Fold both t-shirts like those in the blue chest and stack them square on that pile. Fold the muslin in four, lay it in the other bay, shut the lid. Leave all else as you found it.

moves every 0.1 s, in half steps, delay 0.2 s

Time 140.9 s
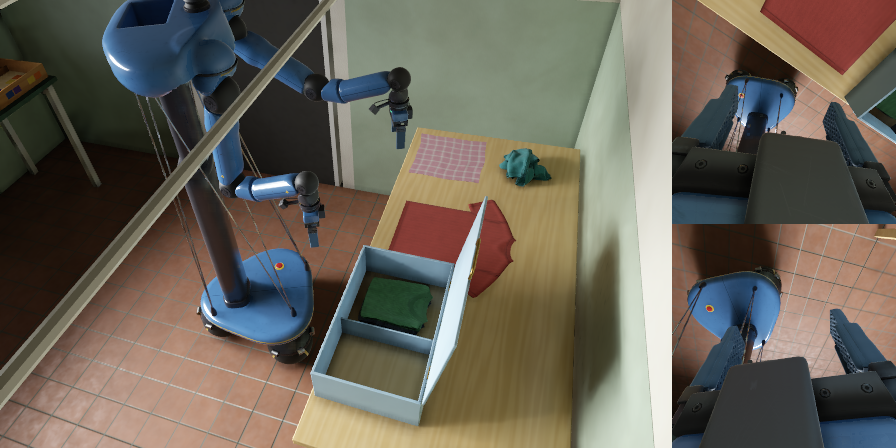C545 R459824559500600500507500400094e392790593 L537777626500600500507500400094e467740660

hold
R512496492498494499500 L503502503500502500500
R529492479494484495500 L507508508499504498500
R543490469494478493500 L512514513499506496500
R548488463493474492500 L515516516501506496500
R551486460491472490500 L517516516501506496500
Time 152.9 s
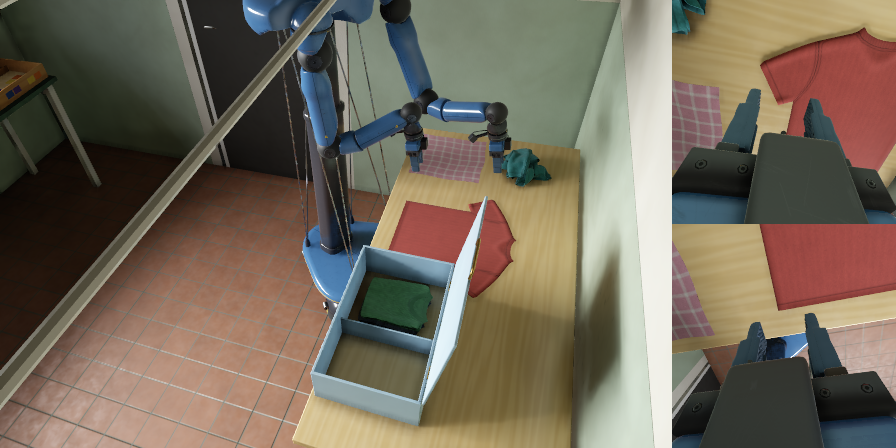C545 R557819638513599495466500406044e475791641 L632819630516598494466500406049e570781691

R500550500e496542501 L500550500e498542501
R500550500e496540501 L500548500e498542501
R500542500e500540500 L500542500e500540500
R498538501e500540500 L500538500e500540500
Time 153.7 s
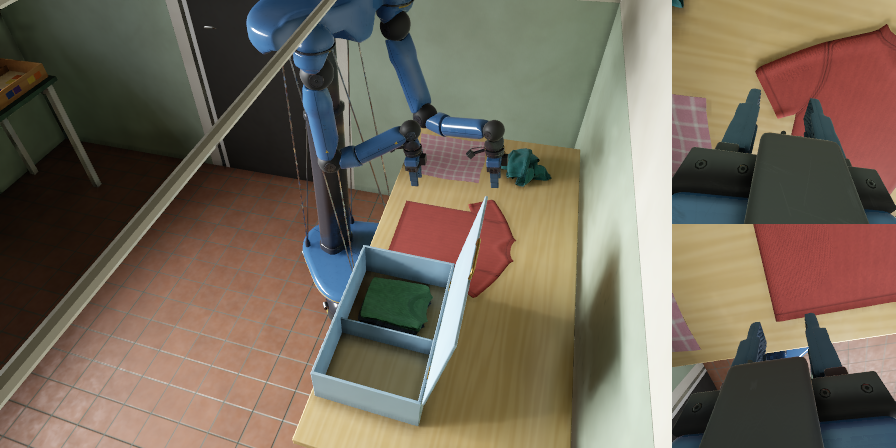C545 R557839638513599495466500406044e475811641 L632839630516598494466500406049e570801691

R500540500e502540499 L500540500e500540500
R500540500e502540499 L500538500e500540500
R500538500e502540499 L500538500e500540500
R500532500e502540499 L500534500e500540500
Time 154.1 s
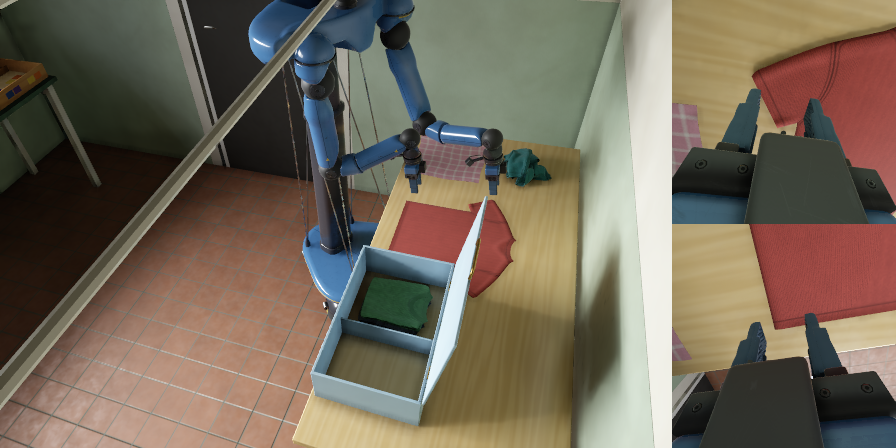C545 R557847638513599495466500406044e475817641 L632847630516598494466500406049e570807691

R500524500e506538500 L498524501e501538498
R500512500e504522501 L500510500e501522498
hold
hold
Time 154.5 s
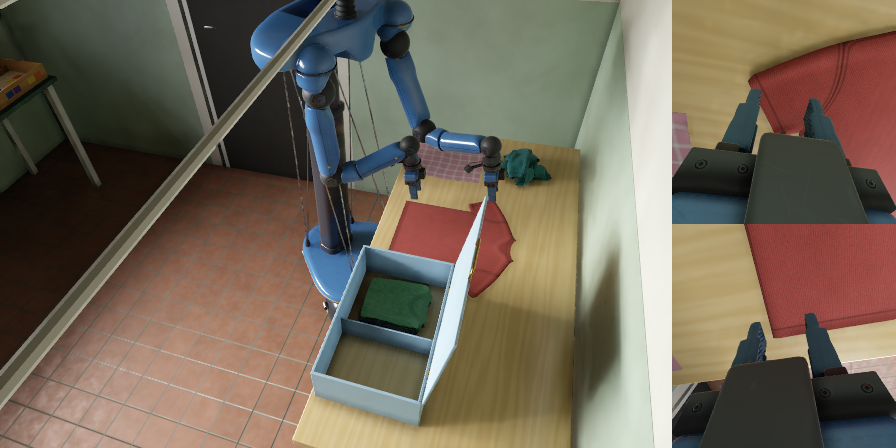C545 R557854638513599495466500406044e475826641 L632854630516598494466500406049e570816691

hold
hold
R494512502501500502500 L499514502
R491524505502500506500 L497524503501500502500
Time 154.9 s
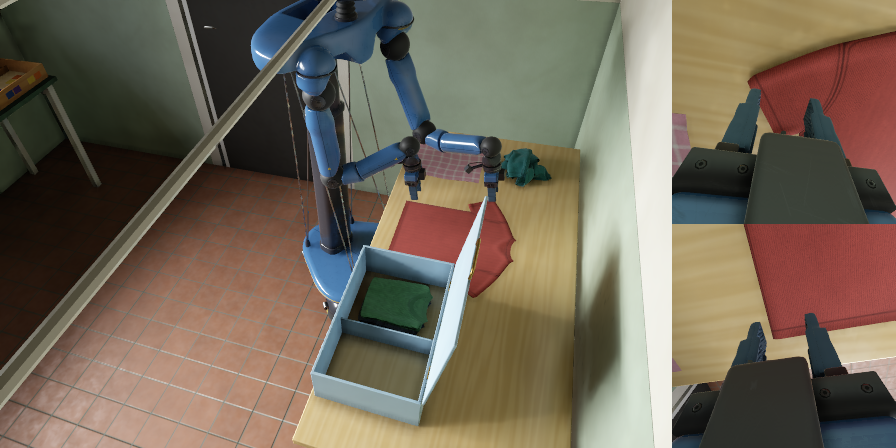C545 R557855638513599495466500406044e476827641 L632854630516598494466500406049e570817691

R491530505502500508500 L497530503
R490534503502500508500 L499532502501498502500
R490536503502500506500 L499536504501498504500
R492536502502500506500 L499534502
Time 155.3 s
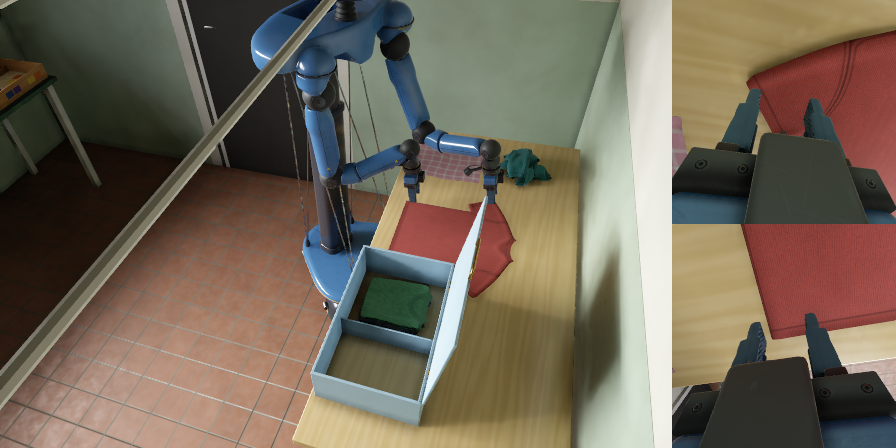C545 R556859639510599496466500406044e475827641 L632859630516599494466500406049e570817692

R494536502502500508500 L499534502501500502500
R496534501502500506500 L498534501
R498530501 L500530500
R498526501 L498526501
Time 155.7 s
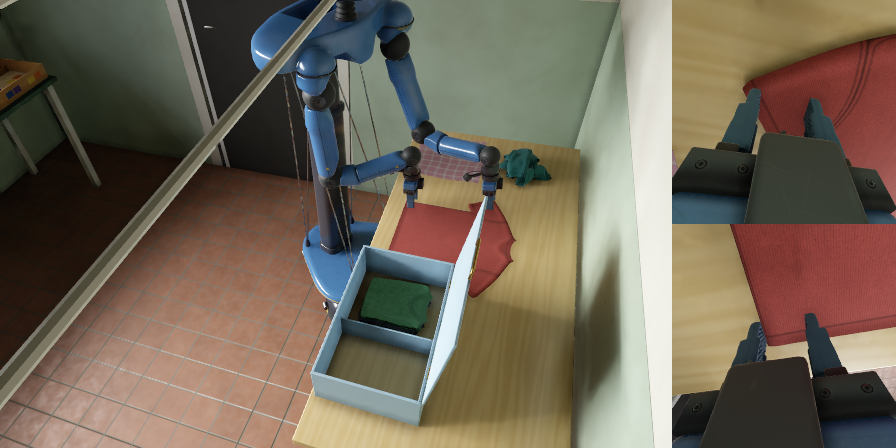C545 R554867639504600498466500406044e474827641 L631867631513599495467500406049e569818692

R498516501 L498518501
R500516500502500501500
R500516500
hold
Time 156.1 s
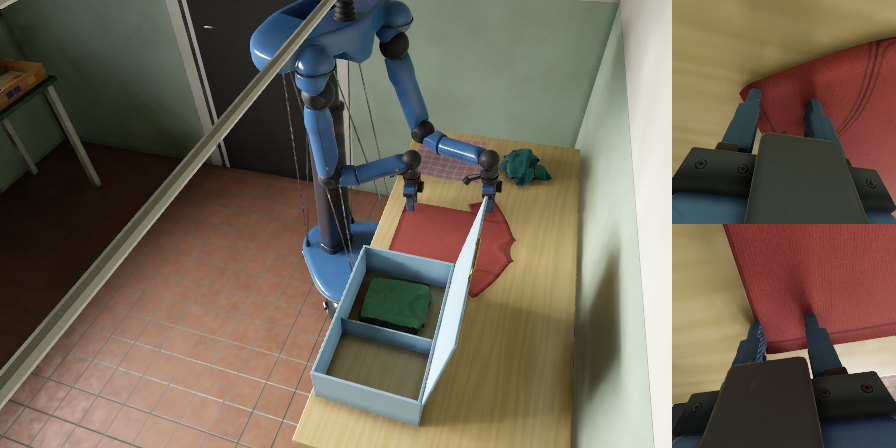C545 R554871639504600498466499406044e474827641 L631870631514599495467500406049e569817692

R500514500502500501491 L498516501501500502490
R500510500 L498512501501500502490
R500506500502500499490 L498508501501500502490
R500506500502500499490
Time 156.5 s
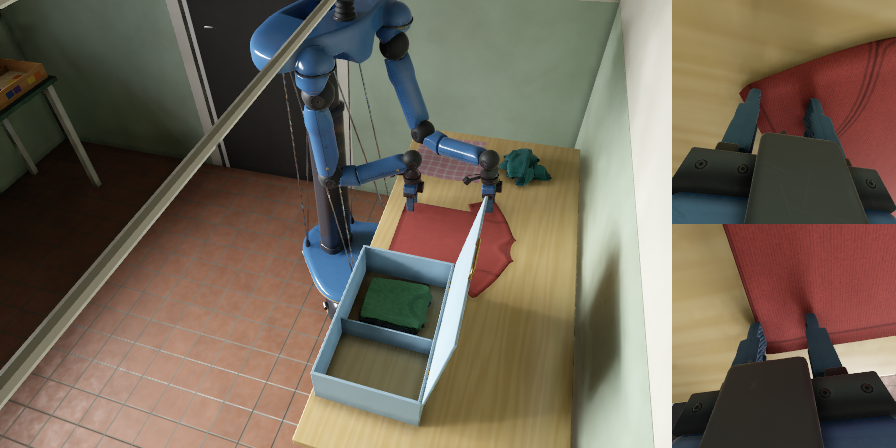C545 R554871639503600498466499406044e474827641 L631870631514599495467500406049e569817692

hold
L501508502501500502490
L501508502
hold
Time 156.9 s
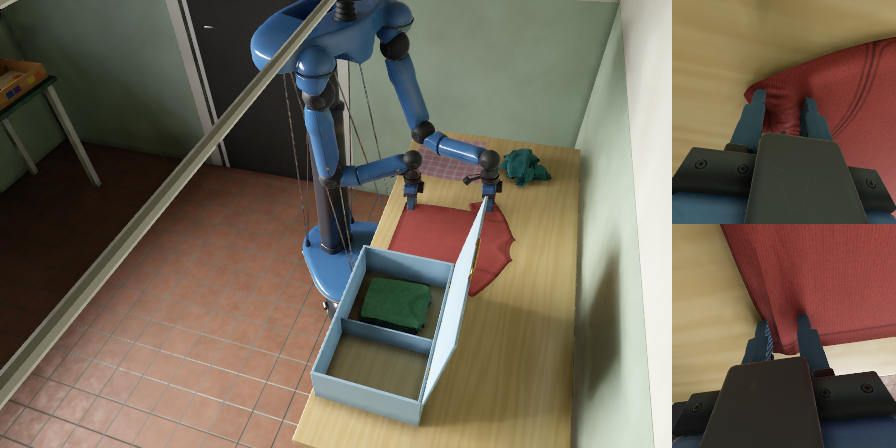C545 R554871639503600499466500406030e474827641 L631870631513599495467500406039e569818692

R500506500500500500490 L500508500500500500493
R500506500500500500490
hold
hold
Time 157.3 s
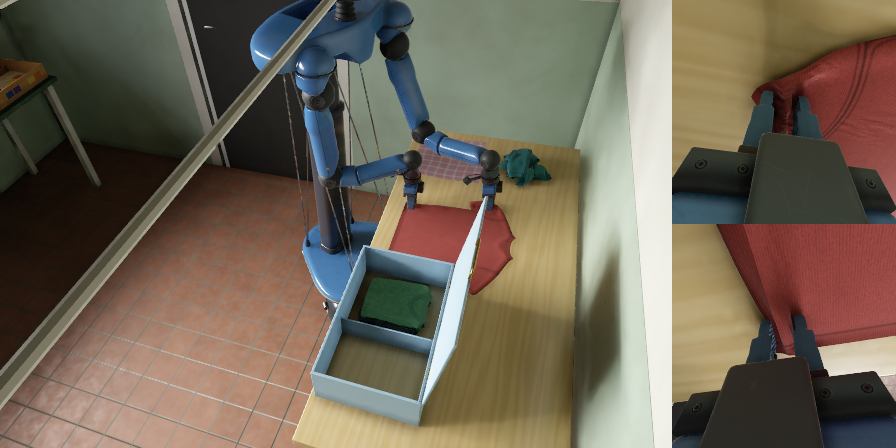C545 R554871639503600498466499406020e474827641 L631870631513599496467500406024e570817692

R501506502502500499494 L500508500500502500491
hold
R500506500
hold
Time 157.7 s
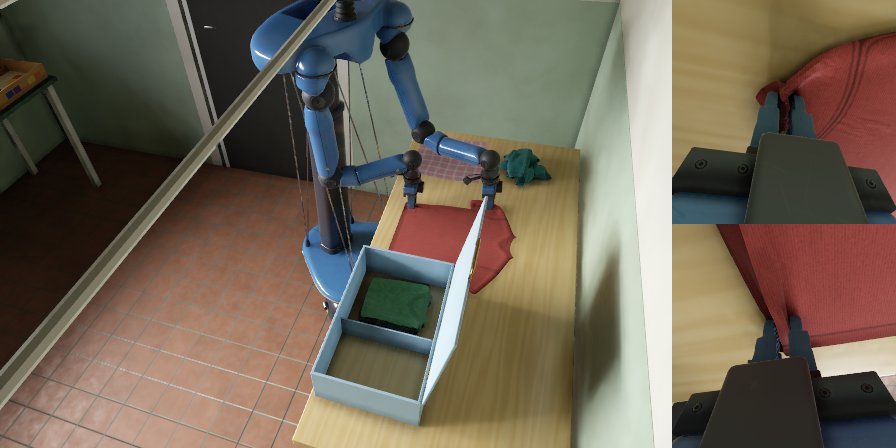C545 R554871639503600499466500406014e474827641 L631870631513599496466500406015e570817692

R500506500500500500494 L500508500500500500494
hold
L500508500500500500495
hold
hold
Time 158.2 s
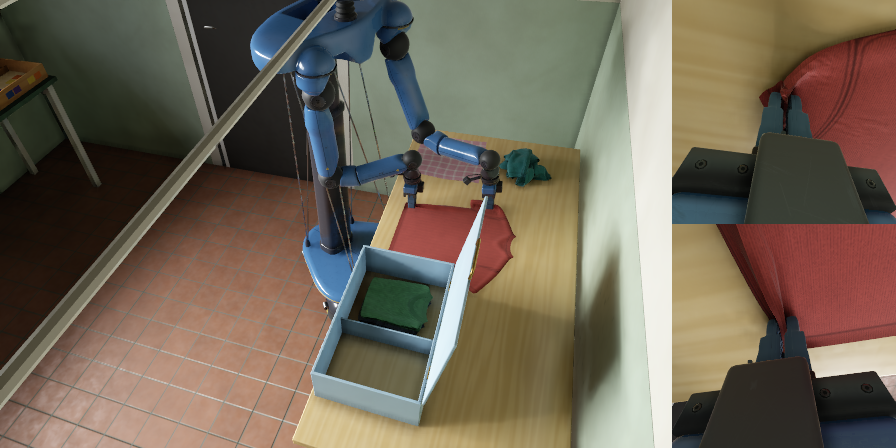C545 R554871639503600498466500406008e474827641 L631870631513599496466500406009e570817692

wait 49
R500500500504500499500 L499492498499500498500
R499494498507500496500 L498476492497500497500
R499488496511500495495 L497464488496500495500
R497484497511500495500 L494460487498500494500
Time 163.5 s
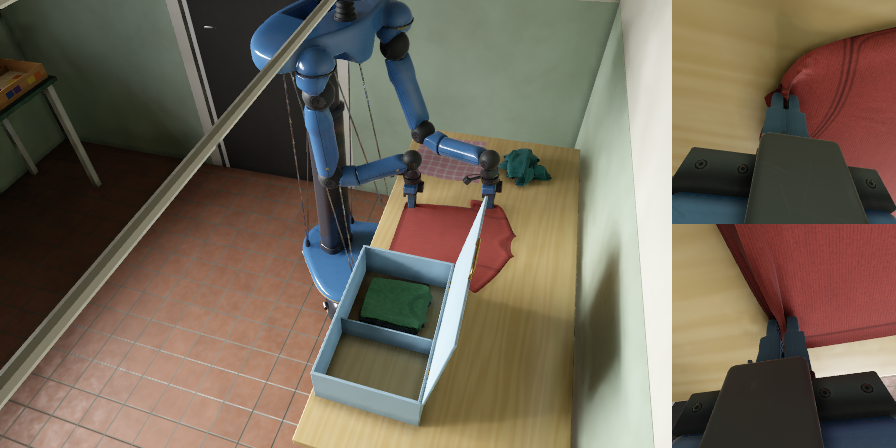C545 R554870639504600499466501406008e473827641 L631869631514599495466500406003e569818692

R497484497511500495500 L493462483498500494500
R499486496510500493500 L492466479498500494500
R498486494511500495500 L491470476498500492500
R498486494513500494500 L491470469497500490500
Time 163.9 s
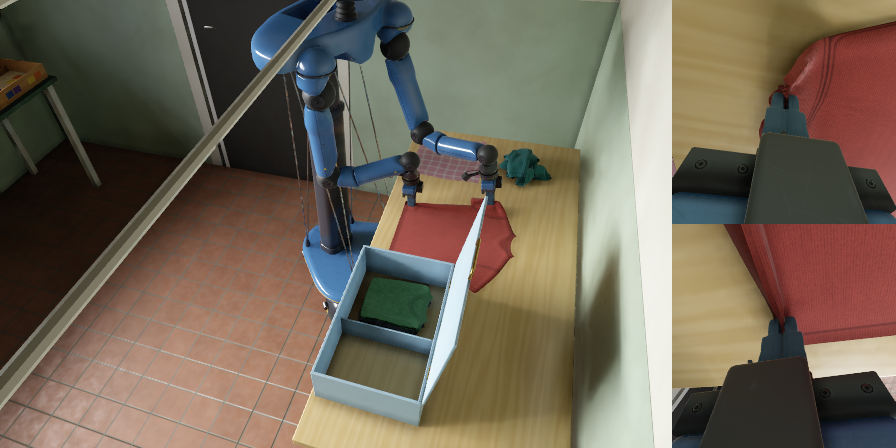C545 R553867638508599508467510406004e472827641 L630861628518598493466500406003e568818691

R497486490513500494500 L487472464497500490500
R495486489513500494500 L485472456498500492500
R494486487515498495500 L484476453497500490500
R496488487515498495500 L481480451495500491500
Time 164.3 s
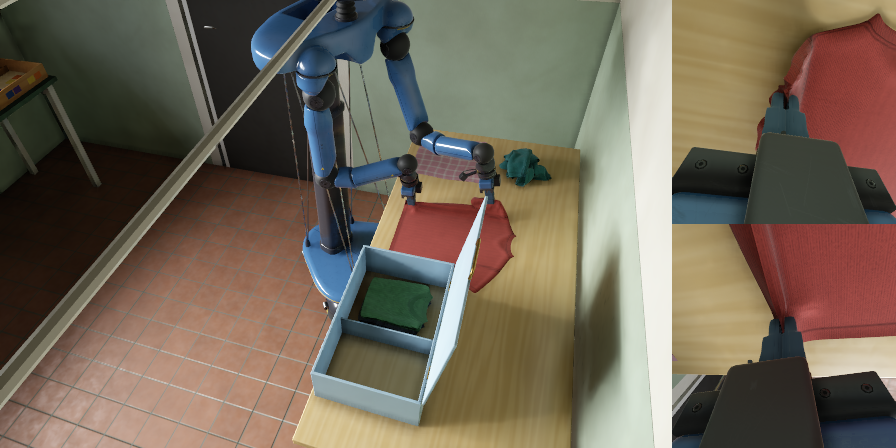C545 R553864637512598517467520408004e470827641 L628855621524597491466500406003e567817688

R496492487513500496500 L483486451497500490500
R494496485513500496500 L484494453499500490500
R494500485515500495500 L485502455500500492500
R495502485515500495500 L482508453502500491500
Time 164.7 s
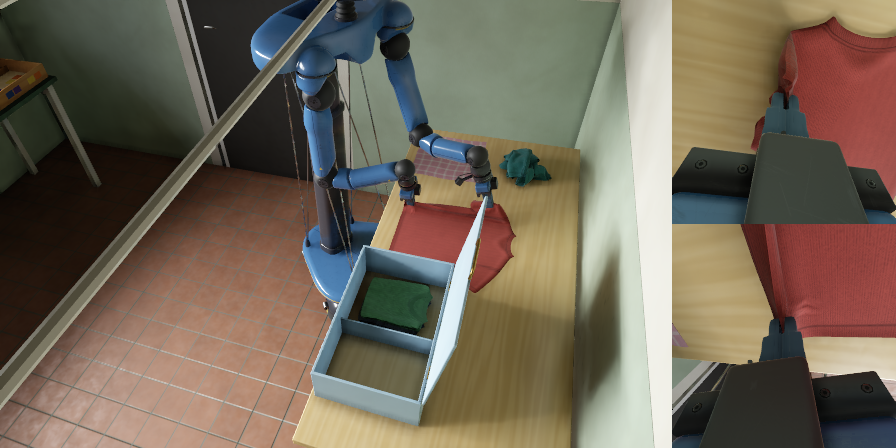C545 R552862634516595527469531410004e469827642 L624850611531595490467500406003e566815683

R495504485513500496500 L482514453503500491500
R496504487513500496500 L485516455502498491500
R495506489513500496500 L486518460502498491500
R495506489513498496500 L487520462502500491500
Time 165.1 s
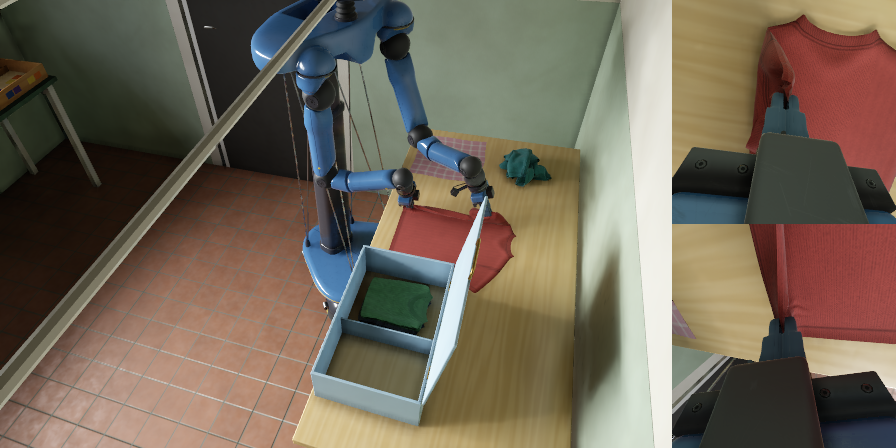C545 R551862631519591538470542414004e469827642 L620852600537592491467504406003e564812676

R495508489513498496500 L488522466502500493500
R497508490511500495500 L489524470501500496500
R498510492511500495500 L490526474501500496500
R496510493511500495500 L491528478
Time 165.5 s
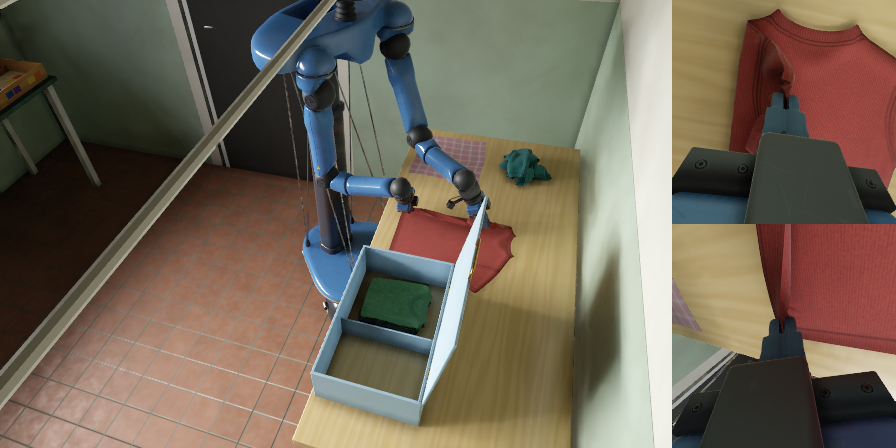C545 R550864628522585547473552419004e470827641 L617857592543590493468508405003e562808670

R496510493510500497500 L492528479499500498500
R498510494510500497500 L493526483501500496500
R499506496 L497516488
hold
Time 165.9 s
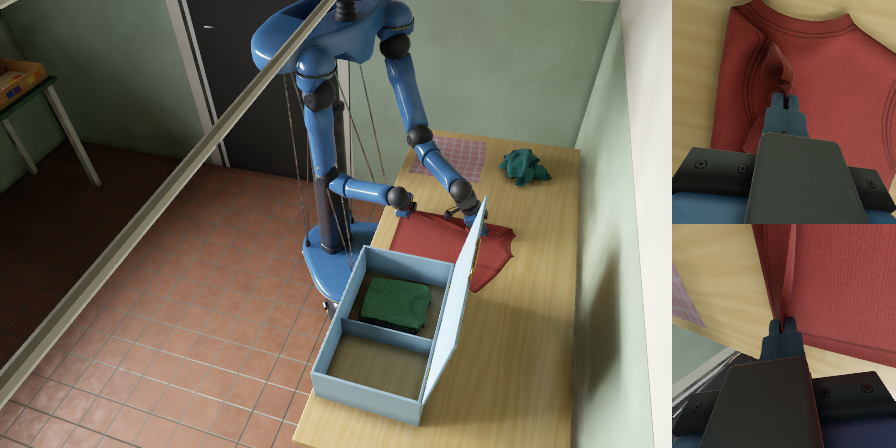C545 R549866626525580554474559423004e470827641 L615863586545589494469509405003e562804665

hold
hold
hold
hold
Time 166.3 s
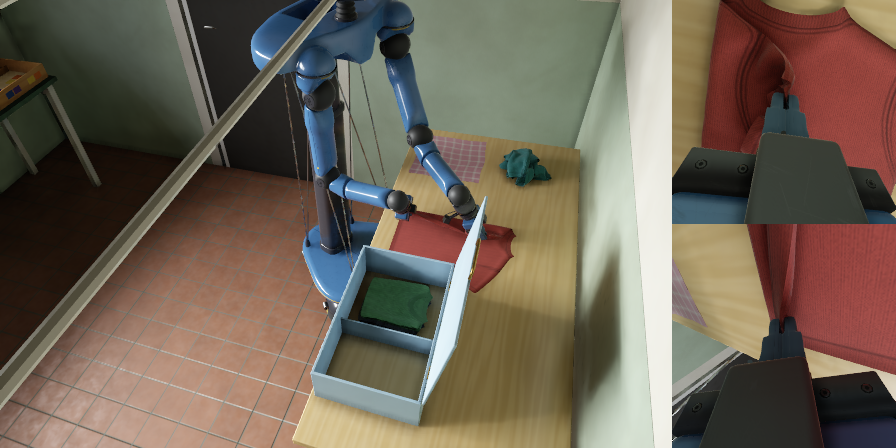C545 R549867626525579556475561425004e471827641 L615865585547588494469510405003e562803663

R499500496494500502517 L496502495496502501517
R498500492489500505500 L492504488492502502500
R495500491485500506500 L491504482490502503500
R495500489485500506515 L489504476492502502519
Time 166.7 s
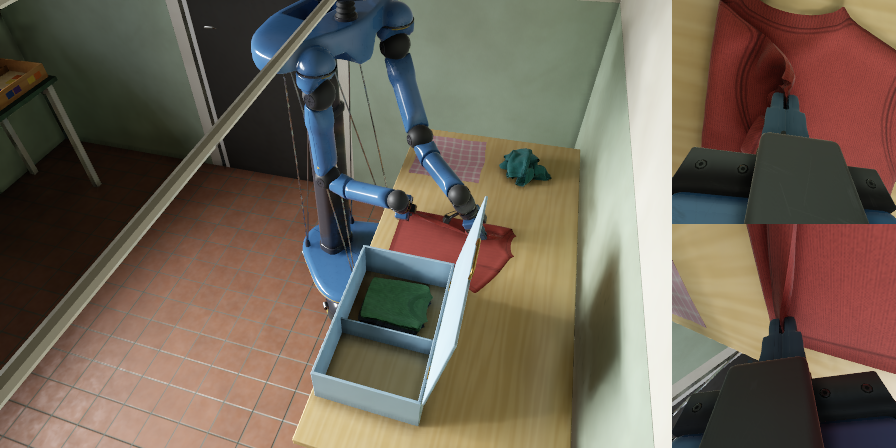C545 R549867625525580554474560424004e471827641 L615865584546588493468509406003e562803664

R494502485485500506500 L488504472492502502500
R495502483485500506500 L487504470492502502500
R495502483487500506500 L488502472494502502500
R494502481487500506500 L488500474494502500500
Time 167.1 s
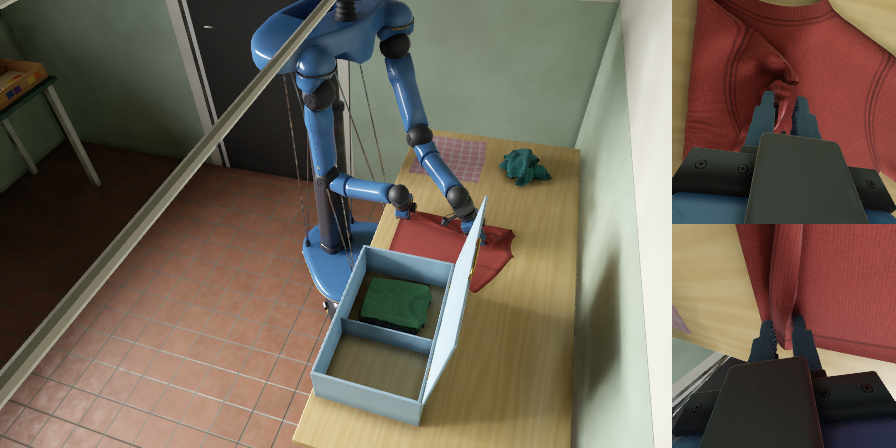C545 R548867623521587545472549418021e470827641 L612866579544589486467502406022e561802662

R491502478485500506500 L488498474
R491500478485500505500 L489500476496500501500
R491500476485500505500 L488498474494500502500
R490500472485500505500 L489498476494502502500
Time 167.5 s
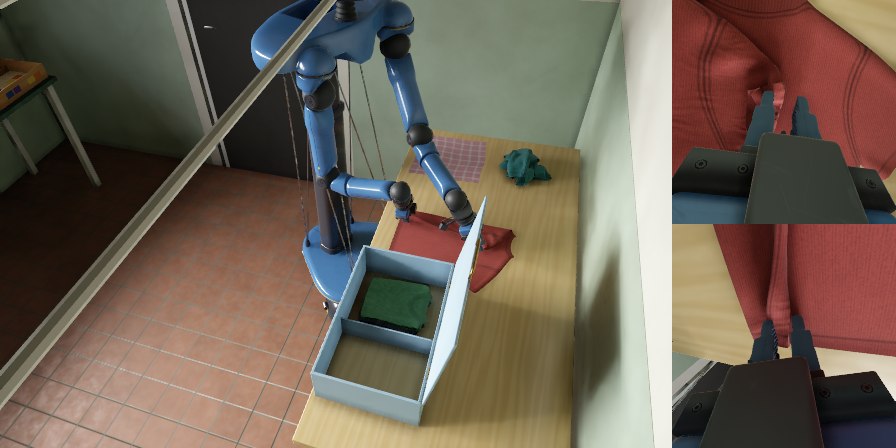C545 R546868618516592536470539413019e471827641 L610867573544588482466498406022e561799659

R489500470485500505500 L488498474
R489498470485500505506 L489496476496502501506
R494484481488502501500 L494474487499502502500
R500468492491502498513 L500454500501500504512
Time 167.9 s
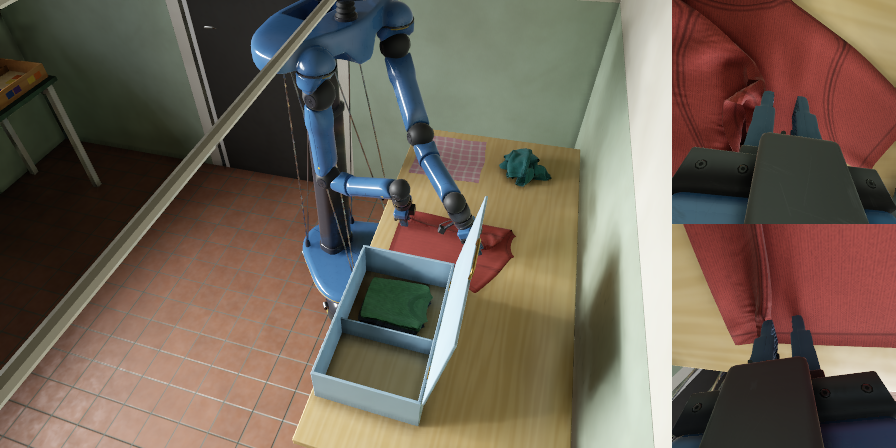C545 R544868612513596525468528409019e471827641 L607866568543588479465495406022e561794654

R502460499491500497500 L503450510502500506500
R505458503490500495504 L505454515504500507500
R506462505491502497500 L511458522507500508500
R508466506489502497503 L515462529507500508505
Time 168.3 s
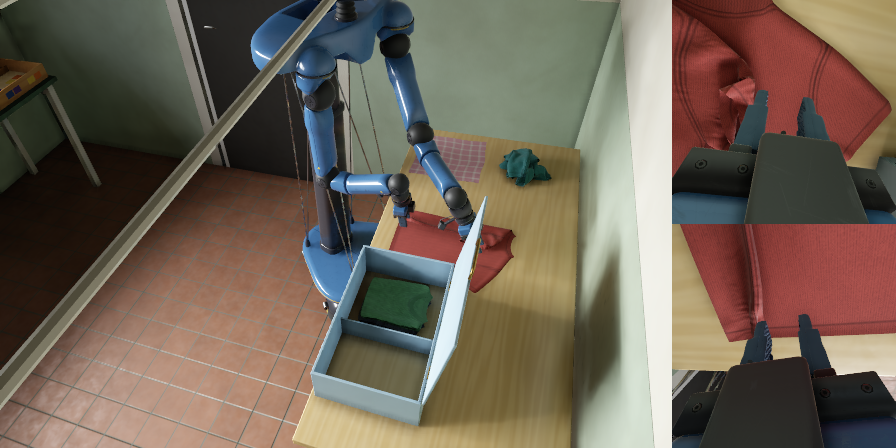C545 R544862609514598516468520407032e471827641 L606859567540589479465493407034e561795656

R514466511489500497500 L521464542507498510500
R516466520489500497504 L525466551507498510503
R521470529487502498500 L532470559507500510500
R525474534489502497500 L536474566507500510503
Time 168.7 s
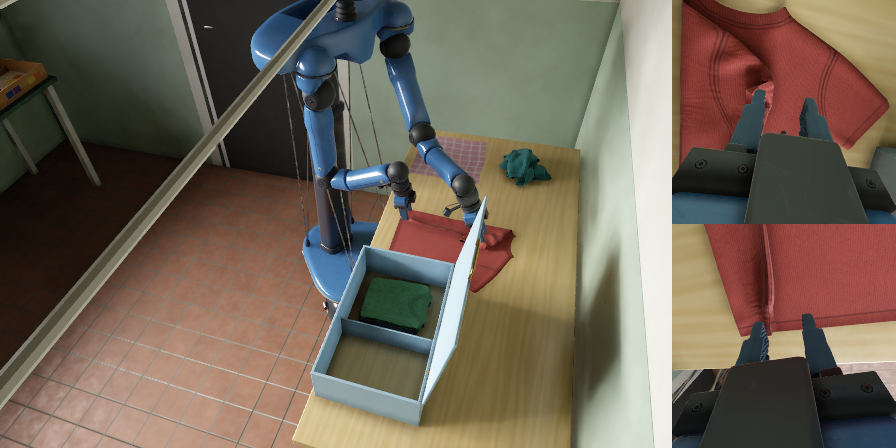C545 R546854611517598508468513406039e471827641 L610850573534593483466496406039e564798659

R528476538489500499500 L538482572509500508500
R530480539489500499505 L538488572509500508500
R530486539491502498500 L537492570507498508500
R525490534493502498500 L536496565504498507500
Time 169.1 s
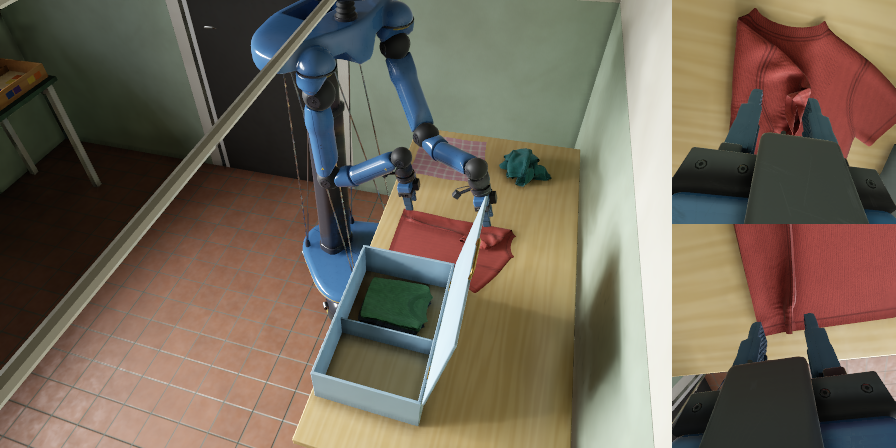C545 R552847619518598497467504406047e474827640 L618844590526596489466499406045e569804668

R514494521 L522498539
R504498507
L498500499502500499500
hold
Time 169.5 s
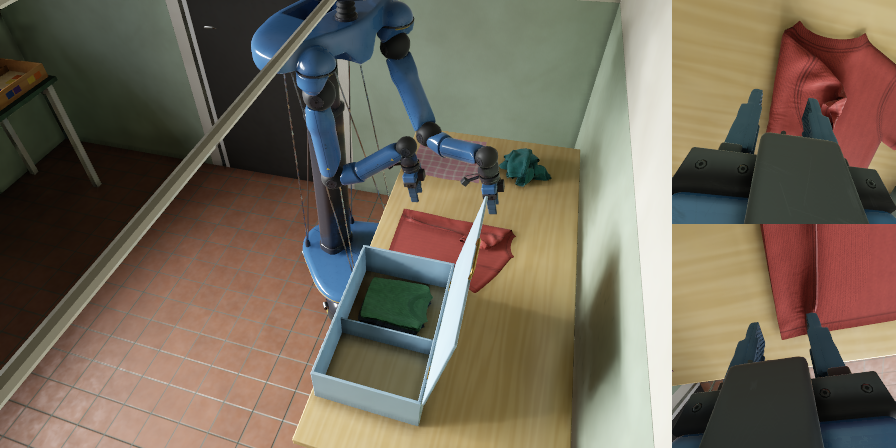C545 R556845625519598493466500406048e476827640 L625843601522597491467499406045e572806672

hold
R501500502
hold
hold
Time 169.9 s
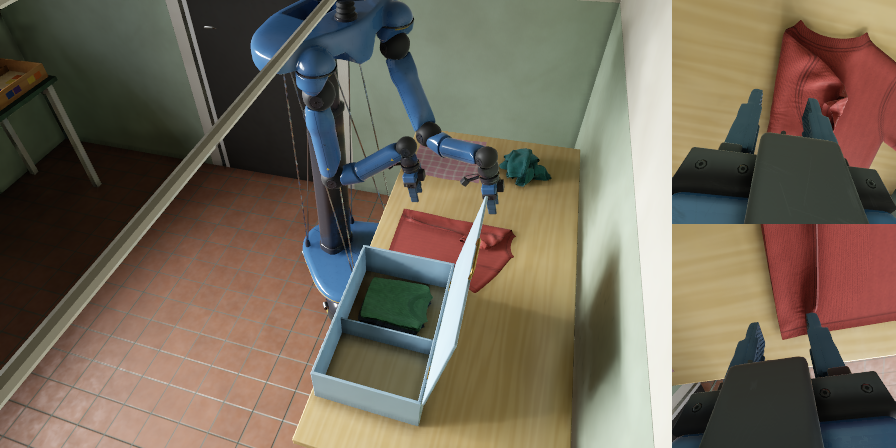C545 R556845625519598493466500406048e476827640 L624843600523597492466500406045e571806672

L500498500
hold
hold
R501500502
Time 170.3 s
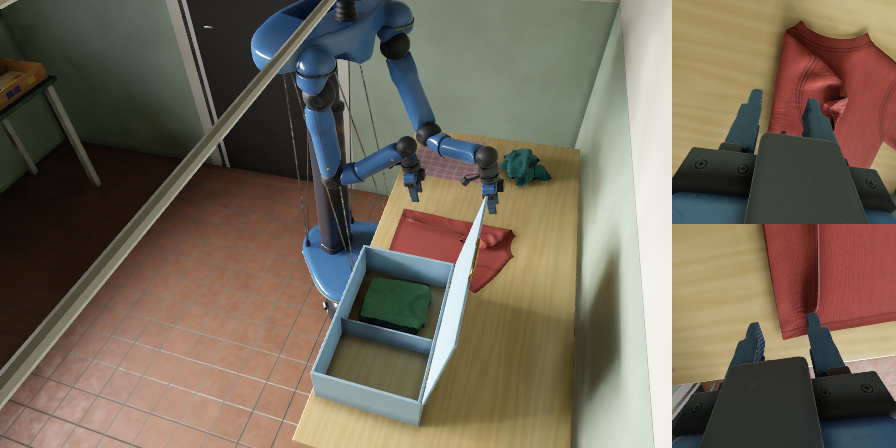C545 R556845625519598493466500406048e476827640 L624843601523597492466500406045e572806672

L501500502
R503500503498498501500 L504500505 B499500498
R507500502 L509500508500498500500 B498500495
R509498503500498500500 L512498511500496500500 B498500493
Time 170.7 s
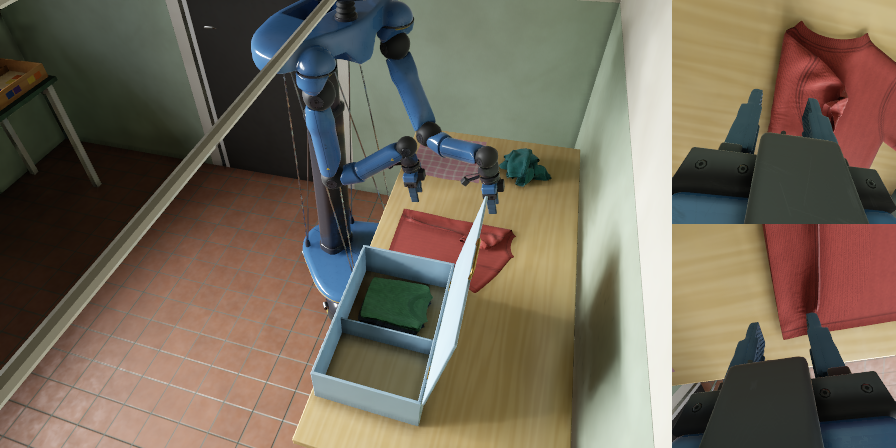C545 R556845625519598493466500406048e476827640 L625843601523597492466500406045e572806672

R512498505500496500500 L515498514500496500500 B498500491
R514500506500494500500 L520500517500496500500 B497500489
R519500507500494500500 L523500520500494500500 B496500486
R520498511499494498500 L526498524500494500500 B496500485
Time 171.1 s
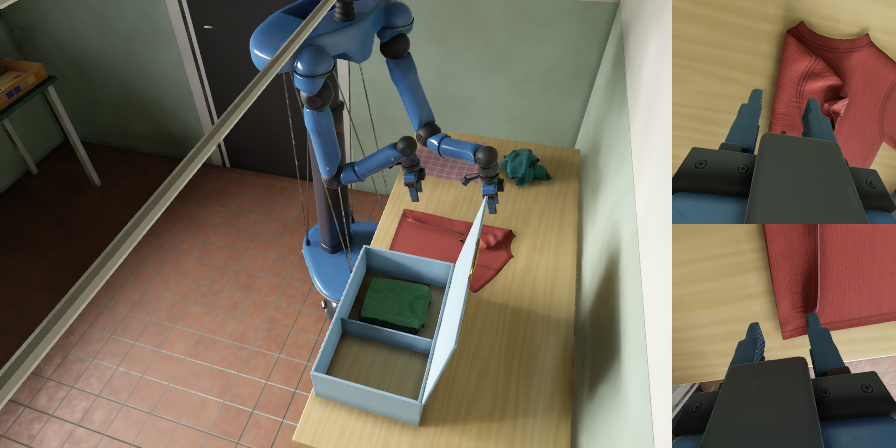C545 R556845625519598493466499406048e477827641 L625843601523597492467500406045e571806672

R522498512499494498500 L529498527500494500500 B496501483
R524500512500492500500 L529500529500492500500 B495501482
R526500511502492499500 L532500532500492500500 B494500480
R529500512502492499500 L535500534500492500500 B494500479
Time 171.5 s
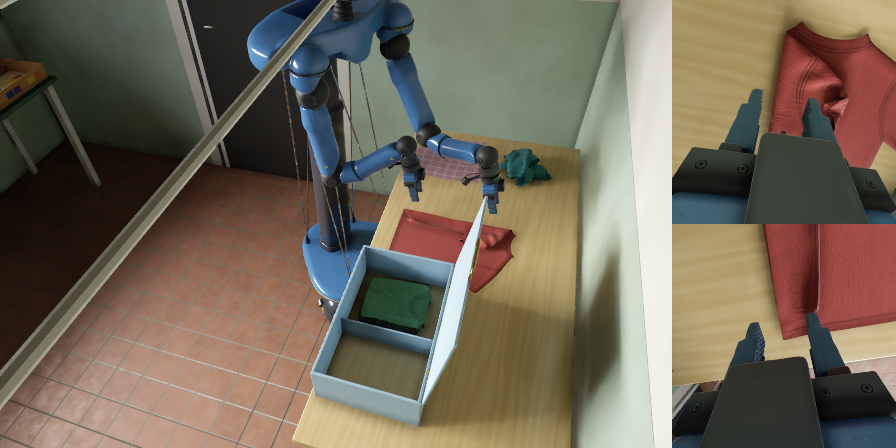C545 R557845625519598492466499406048e476826643 L625843601522597492466500406045e571807671

R529498512500490500500 L535498534500490500500 B494501478
R529498514500490500500 L537500535500490500500 B494501478
R531500514500492500500 L540500536500490500500 B494500477
R531500514500492500500 L538500537500492500500 B494500477
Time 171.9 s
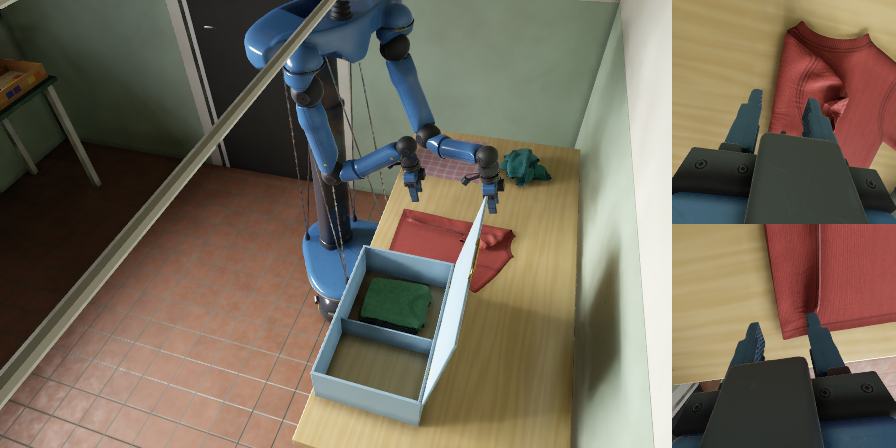C545 R556845626519598493467500406048e476826645 L625843601522597492467500406045e571808671

R531498514500490500500 L538498537502492499500 B494500477
R529498514500490500500 L537498535501490498500 B494501477
R529500512499492498500 L535498534499490498500 B494501478
R529500512500492500500 L535500534500492500500 B494500479
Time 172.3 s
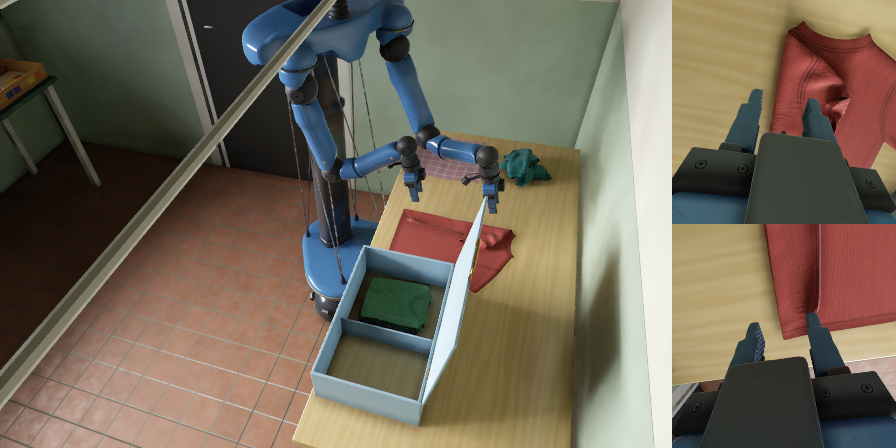C545 R557845626519598493467500406048e476824647 L625843601522597492467500406045e571808671

R527498513500492500500 L535500534500492500500 B494500480
R524500512500492500500 L532500530500492500500 B495500480
R524500510500492500500 L529500527500492500500 B495501482
R521498508500494500500 L526500524500494500500 B496500484
